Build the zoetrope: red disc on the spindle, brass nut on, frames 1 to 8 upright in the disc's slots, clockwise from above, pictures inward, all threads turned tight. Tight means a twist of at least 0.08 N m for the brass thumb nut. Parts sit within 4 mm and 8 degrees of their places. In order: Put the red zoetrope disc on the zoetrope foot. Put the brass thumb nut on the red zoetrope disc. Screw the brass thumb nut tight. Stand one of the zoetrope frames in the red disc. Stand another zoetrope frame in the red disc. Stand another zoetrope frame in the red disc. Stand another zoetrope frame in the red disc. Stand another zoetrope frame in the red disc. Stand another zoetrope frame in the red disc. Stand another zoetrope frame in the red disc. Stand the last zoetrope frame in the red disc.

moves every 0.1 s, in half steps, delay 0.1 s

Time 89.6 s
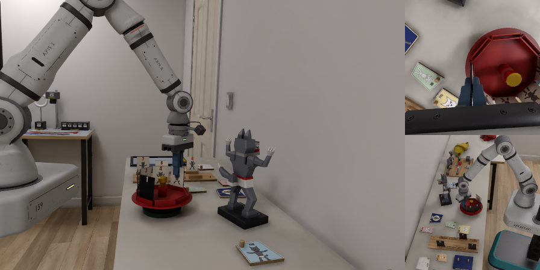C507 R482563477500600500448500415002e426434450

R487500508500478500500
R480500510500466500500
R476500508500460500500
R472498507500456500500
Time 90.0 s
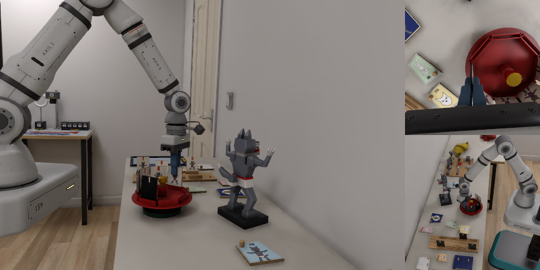C507 R479563478500600500461500408002e424434451

R468498506500450500500
R465500505500446500500
R464500500500444500500
R463500496499442502500
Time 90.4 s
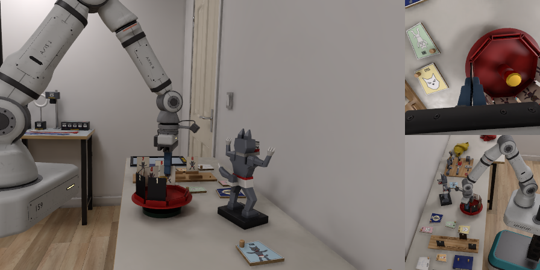C507 R473563479500600500497500400002e420432451

R462500493499440502500
R463500489500440500500
R465500484500442500500
R469500481500446500500
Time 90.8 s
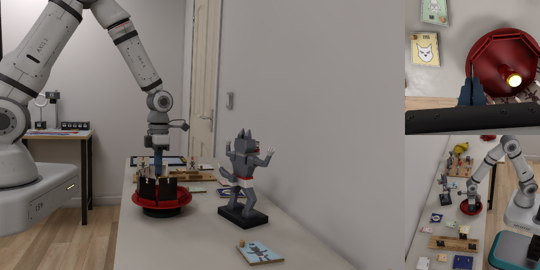C507 R465563478500600500540500409002e416429450

R473500480500448500500
R478500479500452500500
R481500481500458500500
R485500482497464501500
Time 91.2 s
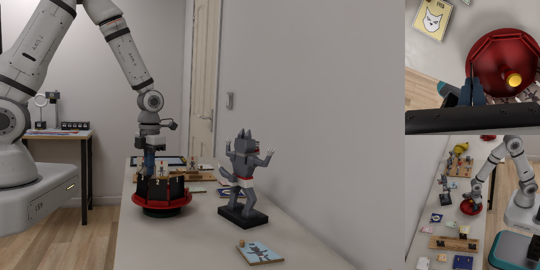C507 R458563473500600501575500434002e412427447

R488500485497472501500
R494500492500484500500
hold
hold
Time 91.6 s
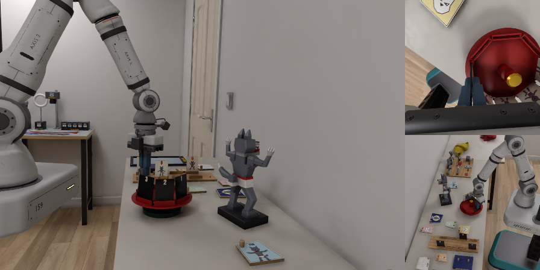C507 R456563470500600500585500447002e411426446

hold
R500500500500500500520
hold
hold
hold
